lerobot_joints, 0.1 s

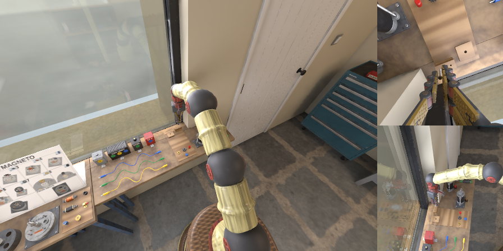R joints -4 55 7 62 0 56 10, 800 57 117, -1 0 -100, 10 99 0, 8. Torso joints 284. Camera 57 174 952, 63 -16 -76, -24 -97 0
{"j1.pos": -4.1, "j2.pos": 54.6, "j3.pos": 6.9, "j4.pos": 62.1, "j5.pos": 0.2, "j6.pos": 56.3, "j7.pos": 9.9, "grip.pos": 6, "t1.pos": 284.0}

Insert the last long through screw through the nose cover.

{"j1.pos": -4.1, "j2.pos": 54.2, "j3.pos": 6.7, "j4.pos": 62.2, "j5.pos": 0.2, "j6.pos": 56.8, "j7.pos": 9.9, "grip.pos": 0, "t1.pos": 284.0}
